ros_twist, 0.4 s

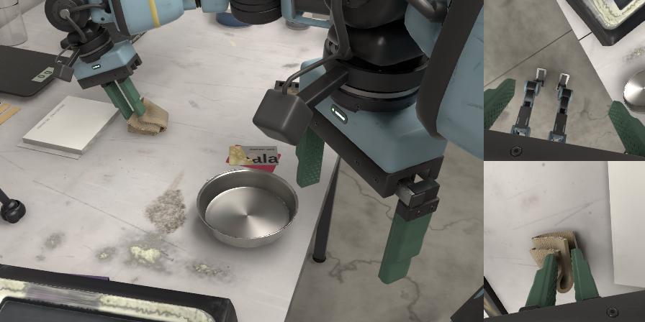R 469 -603 37, -32 25 -91, 69 -60 -40, 18. L 432 -27 264, 0 0 -100, 0 -100 0, 110. Camera 647 211 567, -35 -70 -63, -90 44 1

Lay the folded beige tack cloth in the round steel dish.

right_twist: {linear: {x: 0.015, y: -0.015, z: 0.047}, angular: {x: 0.00, y: 0.00, z: -0.02}}
right_gripper: {position: 0.027}
left_twist: {linear: {x: 0.000, y: 0.000, z: 0.000}, angular: {x: 0.00, y: 0.00, z: 0.00}}
left_gripper: {position: 0.110}
